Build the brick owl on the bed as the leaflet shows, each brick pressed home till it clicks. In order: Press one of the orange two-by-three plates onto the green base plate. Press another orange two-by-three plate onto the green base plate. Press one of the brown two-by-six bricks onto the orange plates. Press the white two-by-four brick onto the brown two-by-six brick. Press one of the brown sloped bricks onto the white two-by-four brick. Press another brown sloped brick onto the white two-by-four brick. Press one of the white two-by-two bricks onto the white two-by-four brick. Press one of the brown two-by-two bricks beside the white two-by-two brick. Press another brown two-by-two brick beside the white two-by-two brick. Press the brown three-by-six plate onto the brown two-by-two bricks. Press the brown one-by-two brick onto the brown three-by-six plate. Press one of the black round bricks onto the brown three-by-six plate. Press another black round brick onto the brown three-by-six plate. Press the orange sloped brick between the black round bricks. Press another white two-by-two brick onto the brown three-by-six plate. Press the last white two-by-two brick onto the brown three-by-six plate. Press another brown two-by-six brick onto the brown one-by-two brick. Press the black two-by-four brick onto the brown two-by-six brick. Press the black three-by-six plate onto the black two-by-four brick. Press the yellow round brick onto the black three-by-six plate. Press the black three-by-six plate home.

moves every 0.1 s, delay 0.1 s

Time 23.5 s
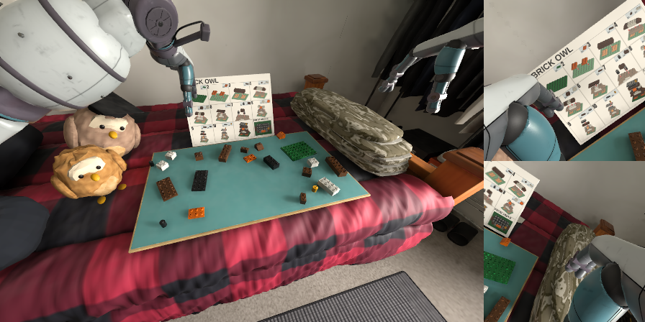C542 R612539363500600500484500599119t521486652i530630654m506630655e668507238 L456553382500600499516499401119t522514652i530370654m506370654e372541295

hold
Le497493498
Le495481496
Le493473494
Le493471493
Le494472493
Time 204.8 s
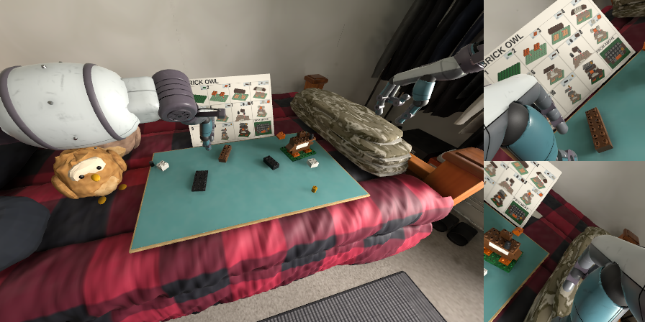C542 R618558373500600500462500593027t521525653i522591655m509555593e670532248 L466586372500600508497508400014t521466653i523417655m509445592e362529285

L447509493500495500500
L448510493500495500500e473507464
L448511494501495501500e476504464
L448511494501495501500e478504464
L449512494501495500500e480506464
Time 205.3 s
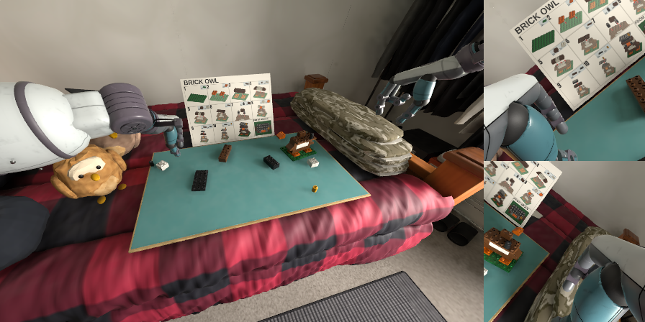C542 R618558373500600500463500593027t521525653i522591655m509555593e670532248 L437591368499600510506510401014t521466653i523417655m509445592e347533266

L450515493501495500500e482508465
L456513495501496501500e485506469
L465514495501497501500e491506478
L478513497501498500500
L488510499500498500500
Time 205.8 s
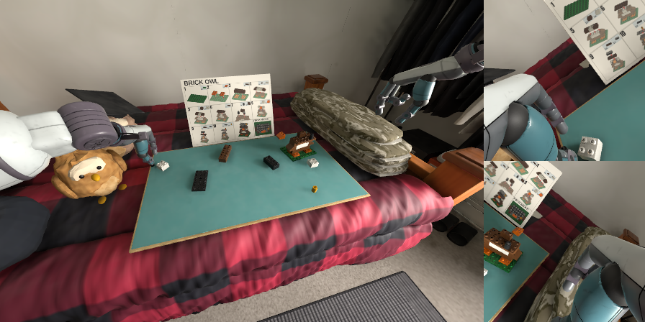C542 R618558373500600500462500593027t521525653i522591655m509555593e670532248 L413598366498599512514512402014t521466653i523417655m509445592e338536249

L495505500
L499502500
hold
hold
L499501503
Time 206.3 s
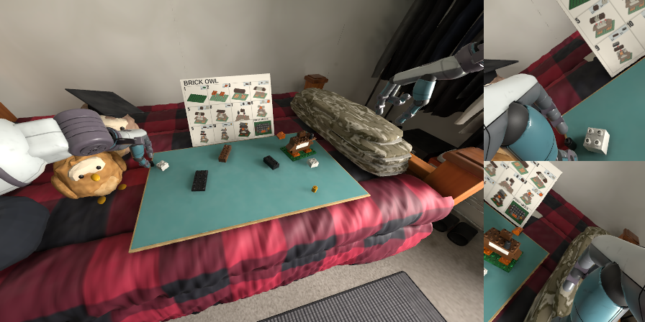C542 R618558373500600500462500593027t521525653i522591655m509555593e670532248 L410601365498599512516512402014t521466653i523417655m509445592e337537247

L497502506
L496506509501501500500
L496510510
L497512506
L499511503
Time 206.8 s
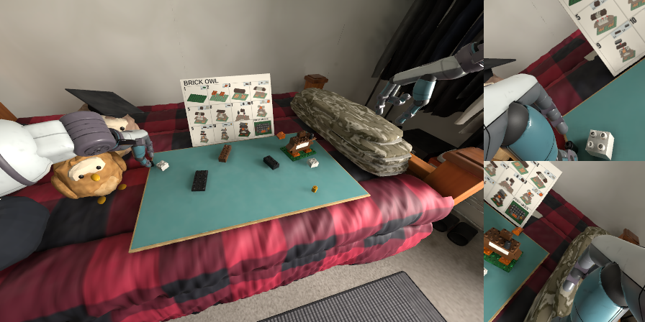C542 R618558373500600500462500593027t521525653i522591655m509555593e670532248 L408604369498599512515513402014t521466653i523417655m509445592e338539248

L500508500
L500505500
L500502500
hold
hold
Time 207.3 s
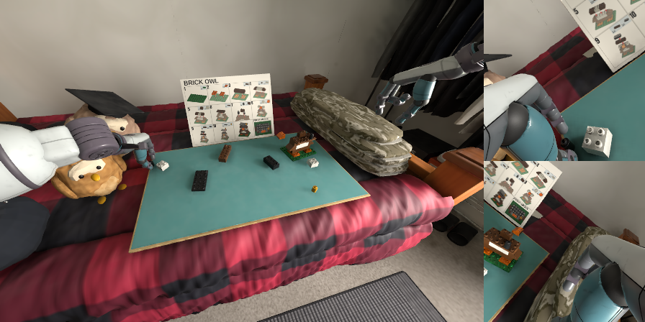C542 R618558373500600500462500593027t521525653i522591655m509555593e670532248 L408607369498599513515513402014t521466653i523417655m509445592e338540248

Lt500497500i500505500
Lt500496500i500506500
Lt500496500i501506500
Lt500496500i501506500
Lt500497500i501506500
Lt500497500i501506500
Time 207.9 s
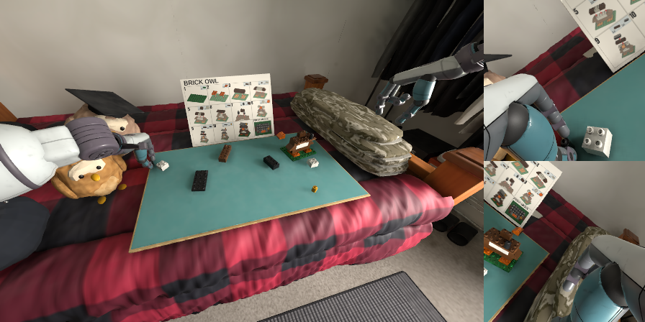C542 R618558373500600500462500593027t521525653i522591655m509555593e670532248 L408607369498599513515513402006t521461653i524425655m509445592e338540248

Lt500496500i501506500
Lt500499500i500503499
Lt501495498i501507497m500501498
Lt501491497i501510496m500501496
Lt501489497
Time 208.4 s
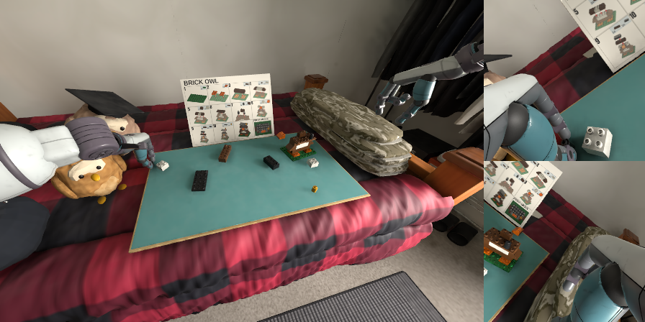C542 R618558373500600500462500593027t521525653i522591655m509555593e670532248 L408607369498599513515513402003t521461653i524429655m509446591e338540248

Li501509497m500500496
Lm500500496
Lm500500496
Lm500500496
L501497500
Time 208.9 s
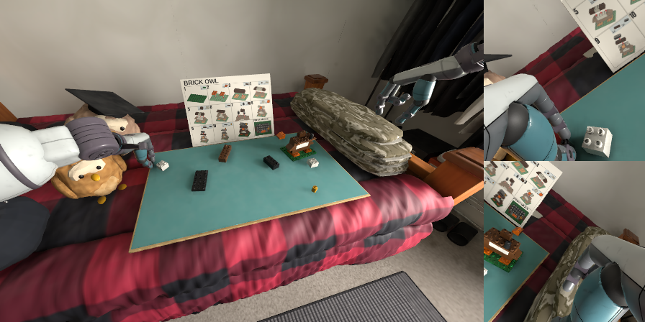C542 R618558373500600500462500593027t521525653i522591655m509555593e670532248 L408607369498599513515513402002t521460653i524429655m509446585e338540248

L502491500m500500496
L507483501500501500500e501490503
L514476501500503500500
L526471502499505500500m500499498
L537471504499507500500
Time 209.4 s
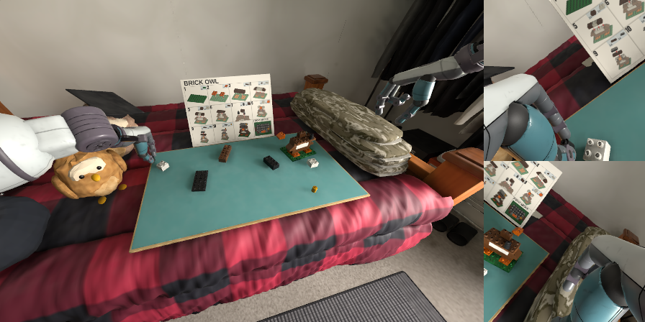C542 R618558373500600500462500593027t521525653i522591655m509555593e670532248 L412599370498599513512513402002t521460653i524429655m509446580e339537250

L545474506500509500500e512488525
L548478506500510500500e514487527
L550481505499510500500e517489530
L551483505499510500500e518492531
L552486506500511500500e521492532
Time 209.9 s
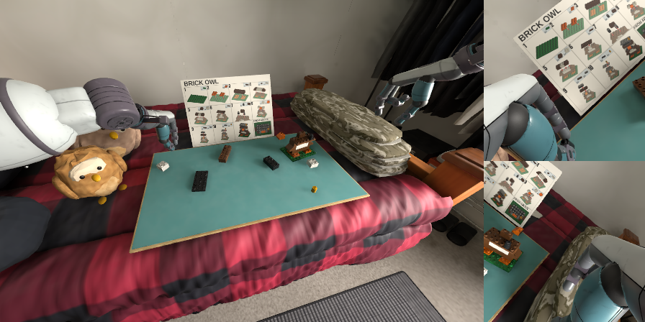C542 R618558373500600500462500593027t521525653i522591655m509555593e670532248 L438587372500599512495512401002t521460653i524429655m509445579e345532263

L553488506500511499500e522493531
L553487506500510499500e525492532
L552491505499510500500e526494532
L553491506500511500500e527495531
L553491506500511499500e529495530
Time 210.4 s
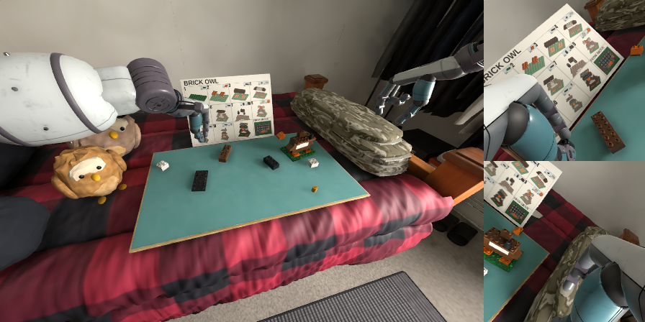C542 R618558373500600500463500593027t521525653i522591655m509555593e670532248 L466580375502599511475511404002t521460653i524429655m509445579e358527281

L553492506500511499500e530495529
L553493506500511499500e531496528
L554494505500511500500e533498528
L554494506500510500500e535497527
L553497506500510500500e535498525
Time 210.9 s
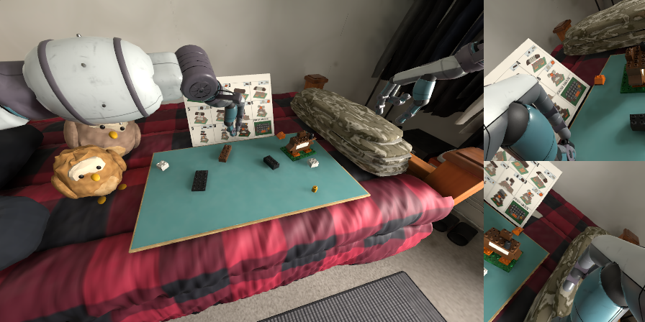C542 R618558373500600500463500593027t521525653i522591655m509555593e670532248 L495576378504599509456510411002t521460653i524429655m509445579e375524296

L553497506500511499500e537499524
L554498506500511499500e538502523
L554498506500511500500e541500522
L554499506500511500500t502490497m500499499e541501520
L554500506501510499500e541503518
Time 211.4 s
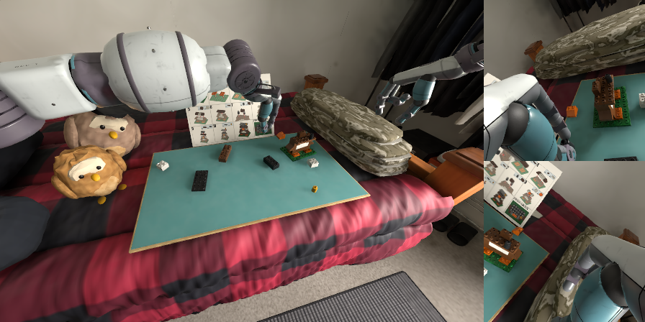C542 R618558373500600500463500593027t521525653i522591655m509555593e670532248 L525575381505600507439509421002t521460653i524429655m509445579e397524310

L553502506501510499500e543505517
L553503506500511500500e544506515
L548506505500510500500e542509513
L541508504501508499500e536510510
L530510503501506499500e525510506
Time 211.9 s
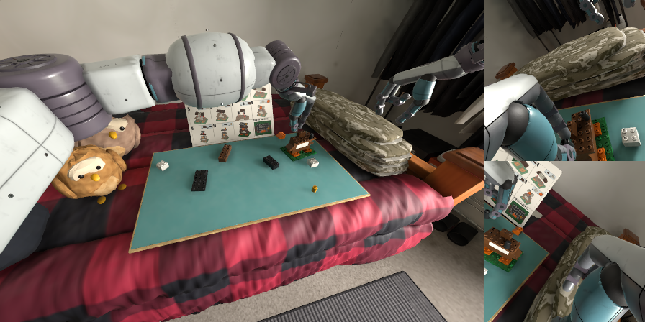C542 R618558373500600500463500593027t521525653i522591655m509555593e670532248 L552577384507600506425509434002t521459653i524429655m509444578e421526319

L517510502e516508504
L507508501500501499500e507506502
hold
L500501500
hold
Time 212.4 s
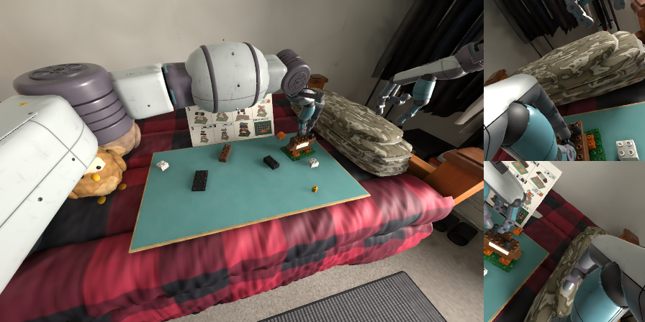C542 R618558373500600500462500593027t521525653i522591655m509555593e670532248 L559580385508600505422509438002t521459653i524429655m509444578e429529321

hold
L499502499499500502500
L498505498498500504500
L499507498
L500507499
L500507500
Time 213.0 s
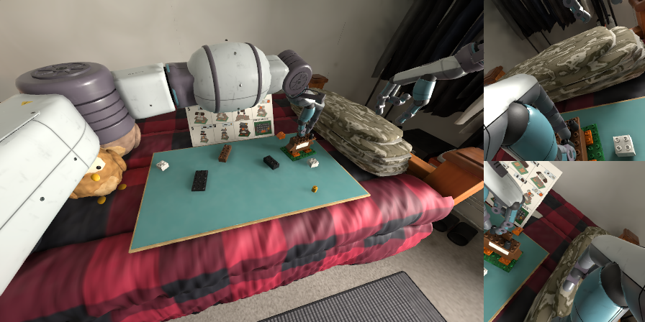C542 R618558373500600500463500593027t521525653i522591655m509555593e670532248 L559582384504600504422506438002t521459653i524429655m509444578e430529321

L500508500
L500508500
L500508500
L500507500
L500505500
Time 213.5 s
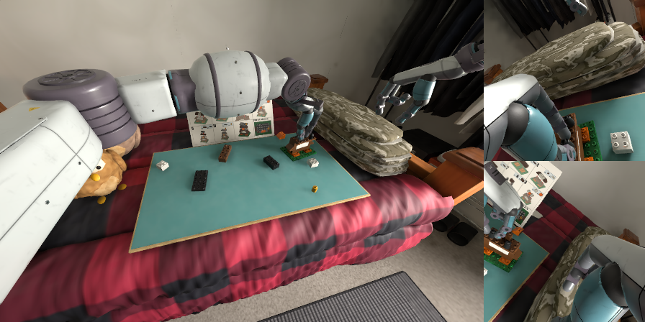C542 R618558373500600500462500593027t521525653i522591655m509555593e670532248 L559586384504600504422506438002t521459653i524429655m509444578e430532321

L500503500
hold
hold
L500501501t502492498i501507498
L500500501t500497499i500502499
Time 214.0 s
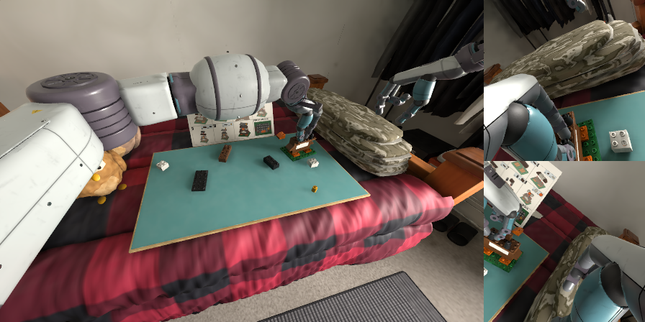C542 R618558373500600500462500593027t521525653i522591655m509555593e670532248 L559588384504600504422506438002t521459653i524429655m509444578e430532321

L500500500t500501500i500499500
hold
L500499500t500501500i500499500
L500498500t500501500
Lt500503500i499497500
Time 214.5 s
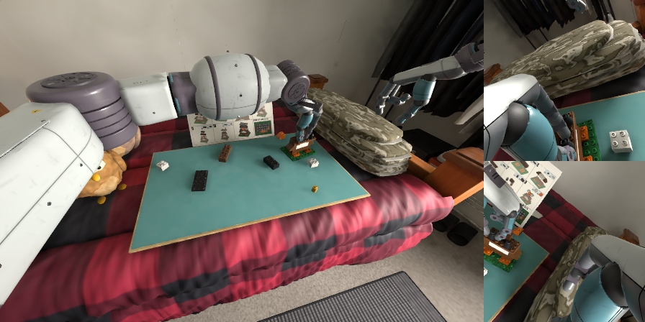C542 R618558373500600500462500593027t521525653i522591655m509555593e670532248 L559587384504600504422506438005t521461653i524427655m509444578e430532321

Lt500506500i499492500m500502503
Lm500501505
Lt500502501m500501510
L500499500m500501509
L499494500t501498500m500500504e500493500
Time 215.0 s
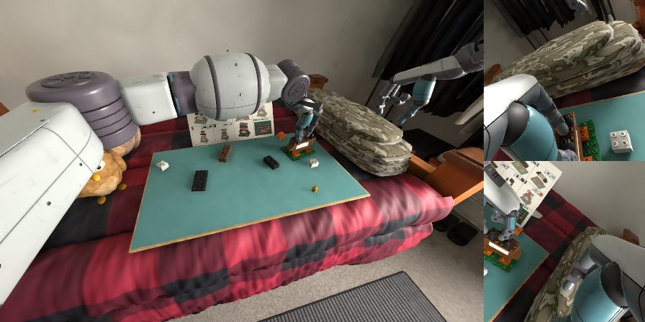C542 R618558373500600500462500593027t521525653i522591655m509555593e670532248 L559587384504600504422506438014t521467653i523419655m509446586e430532321

L498488499m499500503
L494484495498500502500m499500503
L489486491497500503500m500500503
L489493492497500503500m500500503
L491502494
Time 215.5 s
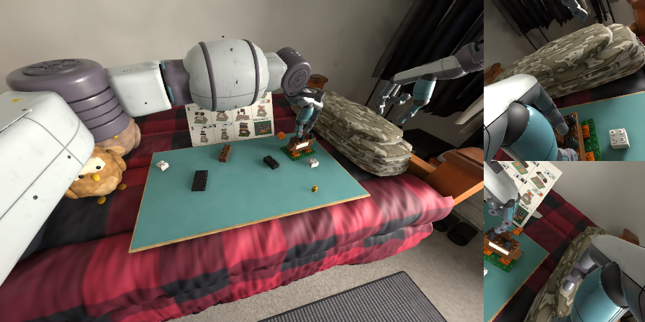C542 R618558373500600500462500593027t521525653i522591655m509555593e670532248 L555581381502600502422502437012t522465653i523419655m509446591e428528320

L496505497499500501500
L499504499
L500503500
L500504500
L500504500
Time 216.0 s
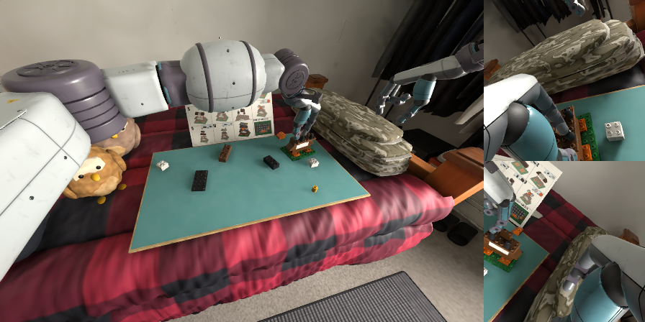C542 R618558373500600500462500593027t521525653i522591655m509555593e670532248 L554583380500600500422500437012t522465653i523419655m508446593e426528320

L500505500
L499507500
L499508501
hold
L499506500499500501500
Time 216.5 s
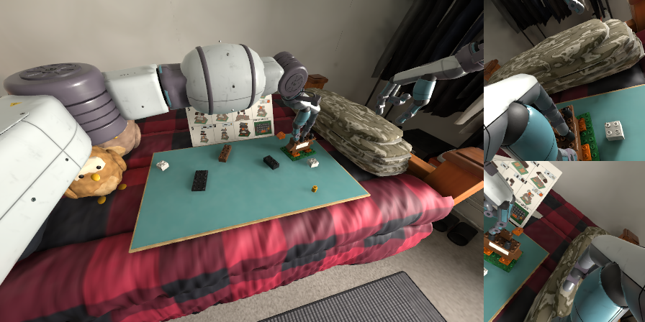C542 R618557373500600500462500593027t521525653i522591655m509555593e670532248 L554584380501600501422501437011t522465653i523420655m508446593e426529320

hold
Li499499500
R499500501
R496500504 L499501501e502495500
R490500507 L499497501
R481501513 L500496501
R472503518 L499496500t500503500i500497500
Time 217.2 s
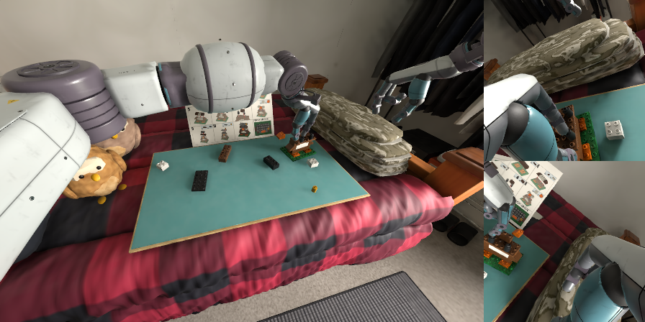C542 R615558375500600500463500593027t521525653i522591655m509555593e669530249 L553583380500600500422500438012t522464653i523419655m508446593e426528320

R464505523e490475525 L496493499t500507500i499494500
R460508526e486474531 L490491498500499500500t500510500i499491500
R458510528e484474532 L478491497500498500500
R457511528 L466494496500497500500
R457513527 L456497494500497500500e461497489
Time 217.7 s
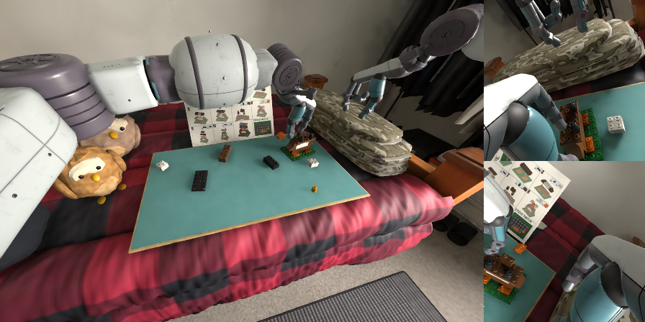C542 R595562389500600499462501593027t521525653i522591655m509555593e662516264 L547580379500600500423500436025t521474653i522410655m508446593e422526319

R457515527 L449501493500497500500e454498485
R459517527 L447502493499496500500e454499483
R460519527 L448504493499496500500e455502481
R460521526502500501500 L448505493499496500500e456502479
R461524525 L448506492499496500500
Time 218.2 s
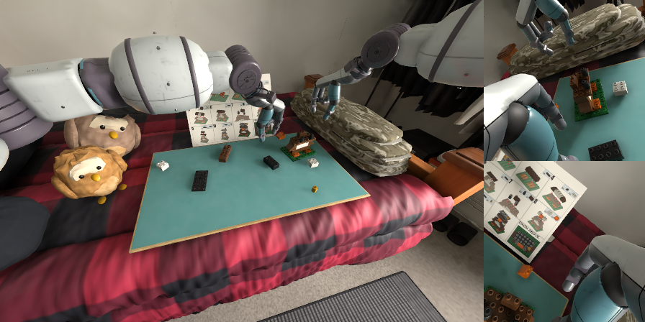C542 R572571403500600499462501593027t521525653i522591655m509555593e649505284 L520581376500600500428501431027t521475653i522409655m508446593e398525311

R463527523 L448507492499496500500
R466530523 L448508493500496501500e461505475
R469535521 L448508493500496501500e462503473
R474538518 L448507493499497500500e463503471
R482537512 L448509493499497500500e465505470
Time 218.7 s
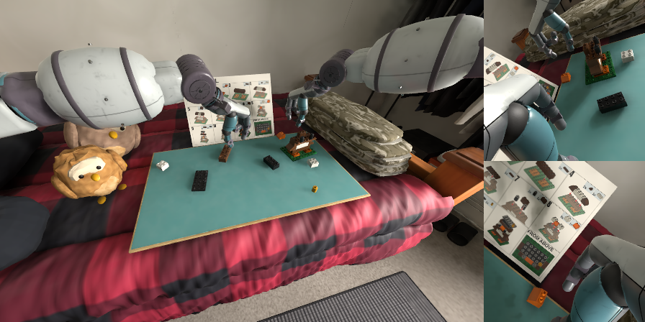C542 R554587415500600499462500593027t521525653i522591655m509555593e634503302 L492584371500600501433501425027t521475653i522409655m508446593e375528297

R489533507 L448509493499496501500e468505470
R495525504 L448509492499496501500e467506467
R499516501 L449509492500496500500e470507467
R500509499 L449511493500496500500e471507466
R500502500 L449511493500496500500e474506466
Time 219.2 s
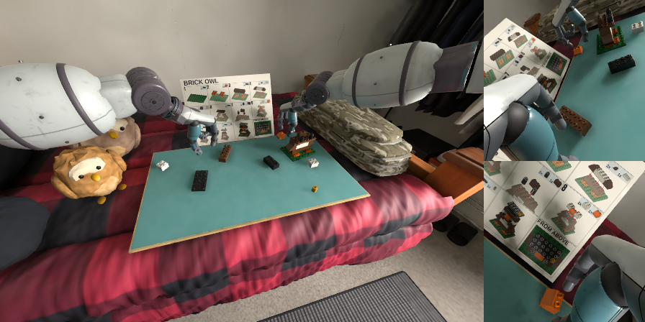C542 R549601418500600500463500593027t521525653i522591655m509555593e627507309 L463589368500600500439500421027t521475653i522409655m508446593e357531279

L448511493499496500500e475505464
L449511493499496500500e478505466
L450512493500496501500e479506465
L451514493500497501500e481507466
L457512494500497500500e486504472
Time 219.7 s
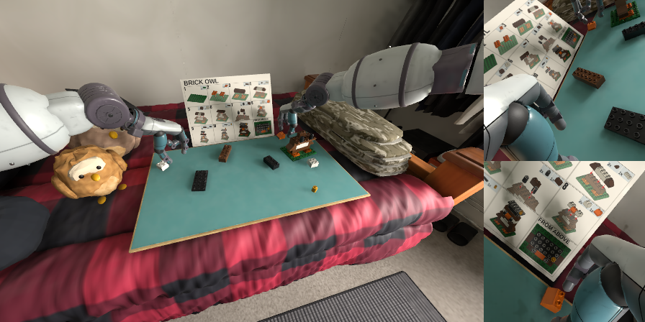C542 R549601418499600500463499593027t521525653i522591655m509555593e627508309 L436596364500600501445500417027t521475653i522409655m508446593e344535260

L466513495499497500500e490505479
L478509497e495503488
L487508499
L494505499
L498501500
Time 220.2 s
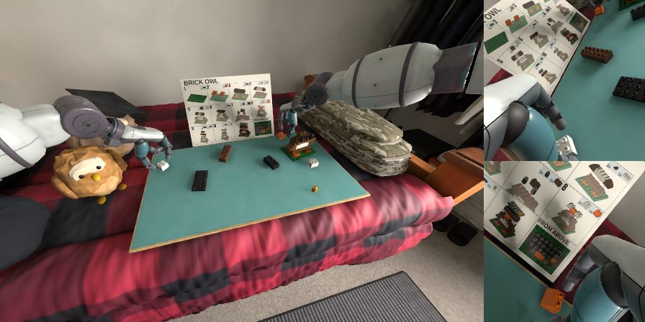C542 R549601418499600500463499593027t521525653i522591655m509555593e627508309 L422601362500600500447500415027t521475653i522409655m508446593e339537250

L500500500
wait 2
R498502503
R496504507
R495508507500500499500
R497512505
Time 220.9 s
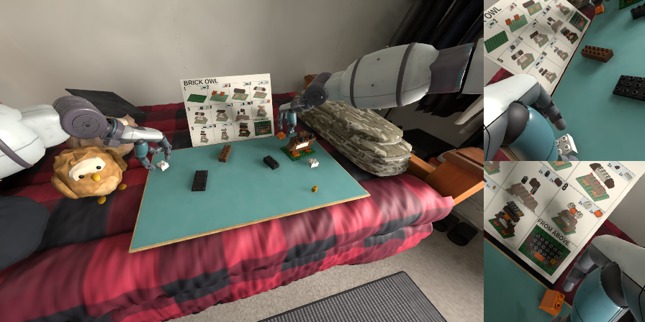C542 R548602420499600500462499593027t521525653i522591655m509555593e626508311 L422601362500600500447500415027t521475653i522409655m508446593e338537250

R499511502
R500508500
R500503500500500500500
hold
hold
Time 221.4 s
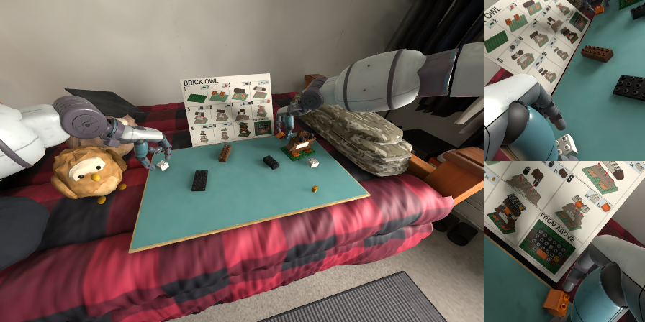C542 R547606421500600500463500593027t521525653i522591655m509555593e624510313 L422601362500600500447500415027t521475653i522409655m508446593e338537250

Rt500503500i500497500
Rt500506500i500494500
Ri500494500
Rt500505500i501493500
Rt500505500i501493500
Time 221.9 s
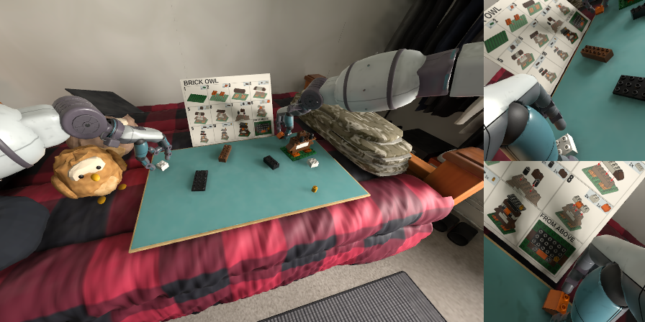C542 R547606421500600500463500593019t521531653i522585655m509555593e624510313 L422601362500600500447500415027t521475653i522409655m508446593e338537250

Ri501493500
Rt500501500i500498500
Rt501505498i501494498m500500499
Rt501509498i501490497m500499496
Rt501512497i502488497
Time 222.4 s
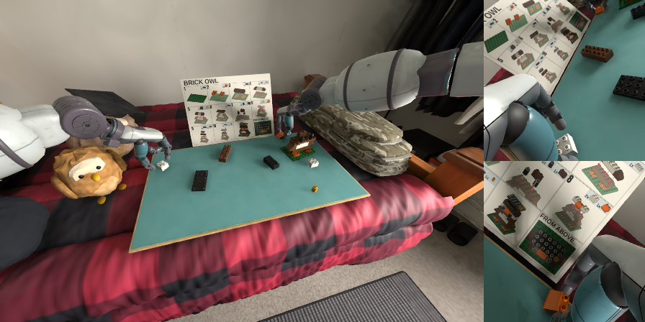C542 R547606421500600500463500593015t521533653i523581655m509555592e624510313 L422601362500600500447500415027t521475653i522409655m508446593e338537250

Rm500500496
Rt501513497i502488497m500500496
Rm500500496
Rm500500496
hold
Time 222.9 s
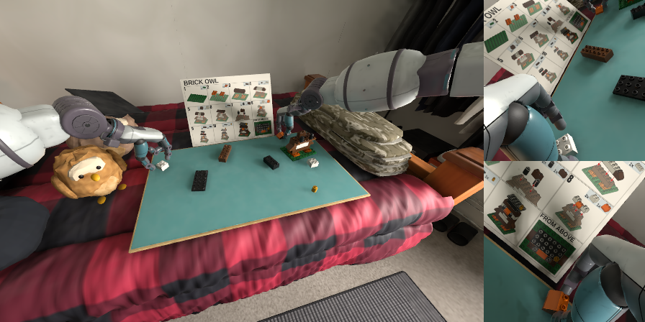C542 R547606421500600500463500593013t521533653i523580655m509554586e624510313 L422601362500600500447500415027t521475653i522409655m508446593e338537250

R500499500m500500496
R500494500
R500487499500499500500m500500496
R501476497500496500500
R503468495500493500500
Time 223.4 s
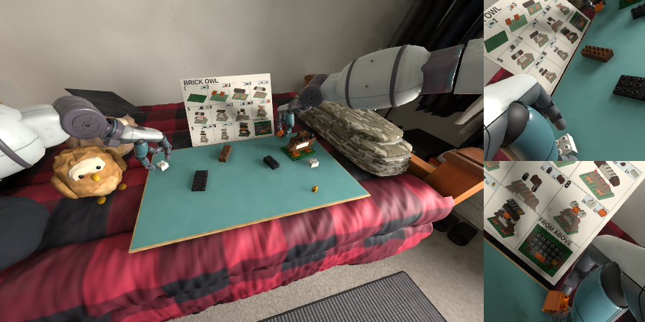C542 R547602421500600500461500592013t521533653i523580655m509554580e624508312 L422601362500600500447500415027t521475653i522409655m508446593e339537250

R504465492500488500500m500501499
R505466489499484500500
R506471488499482500500
R506476488499481501500
R506481488499481501500
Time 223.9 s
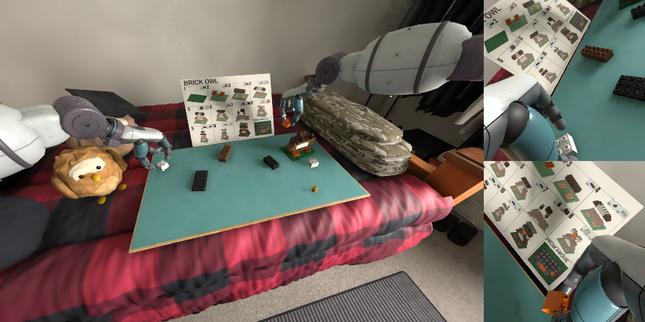C542 R550585415501600501439500579014t521533653i523580655m509555579e631507306 L422601362500600500447500415027t521475653i522409655m508446593e338537250

R506484488499481500500
R506486488499481500500
R505487488499481500500
R505489488499482500500
R506491488499482500500
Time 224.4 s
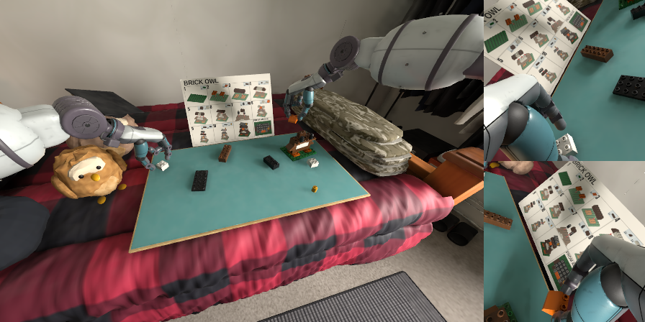C542 R553576409501600501415500553014t521533653i523580655m509555579e636512302 L422601362500600500447500415027t521475653i522409655m508446593e338537250

R506492488499481500500
R506494488499481500500
R506495489499481500500e499509503
R506496488499481500500t502512498
R505497488499482500500
